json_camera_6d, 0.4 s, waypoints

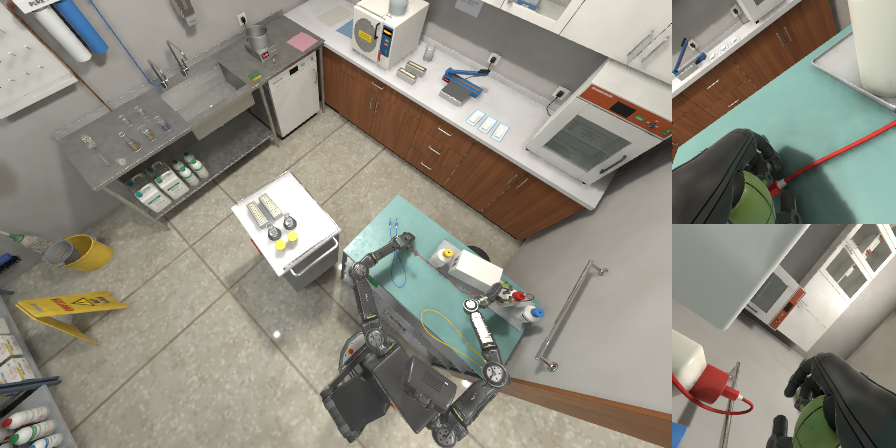R 874 343 1250, 97 15 -21, 20 -95 23, 12, tips 18 28 106, 17 66 108, 7 43 74, -10 40 66, -21 39 60. L 449 132 1601, 7 46 89, -70 66 -29, 11, tips 18 -28 107, 18 -66 108, 7 -44 73, -10 -41 64, -21 -38 58. Base. Camera 1513, 1 -40 -91
{"right": {"position": [0.874, 0.343, 1.250], "rotation": [0.164, 0.259, 0.952, 0.199, -0.954, 0.225], "gripper": 0.012, "thumb": [0.018, 0.028, 0.106], "index": [0.017, 0.066, 0.108], "middle": [0.007, 0.043, 0.074], "ring": [-0.010, 0.040, 0.066], "little": [-0.021, 0.039, 0.060]}, "left": {"position": [0.449, 0.132, 1.601], "rotation": [0.713, 0.599, -0.365, -0.698, 0.656, -0.288], "gripper": 0.011, "thumb": [0.018, -0.028, 0.107], "index": [0.018, -0.066, 0.108], "middle": [0.007, -0.044, 0.073], "ring": [-0.010, -0.041, 0.064], "little": [-0.021, -0.038, 0.058]}, "base": [0.000, 0.000, 0.000]}

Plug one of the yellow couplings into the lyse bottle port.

{"right": {"position": [0.874, 0.343, 1.250], "rotation": [0.164, 0.259, 0.952, 0.199, -0.954, 0.225], "gripper": 0.012, "thumb": [0.017, 0.028, 0.106], "index": [0.017, 0.066, 0.107], "middle": [0.007, 0.043, 0.074], "ring": [-0.010, 0.041, 0.065], "little": [-0.021, 0.039, 0.059]}, "left": {"position": [0.449, 0.129, 1.597], "rotation": [0.713, 0.599, -0.365, -0.698, 0.655, -0.288], "gripper": 0.011, "thumb": [0.018, -0.029, 0.107], "index": [0.018, -0.065, 0.108], "middle": [0.007, -0.044, 0.074], "ring": [-0.010, -0.041, 0.066], "little": [-0.021, -0.039, 0.059]}, "base": [0.000, 0.000, 0.000]}
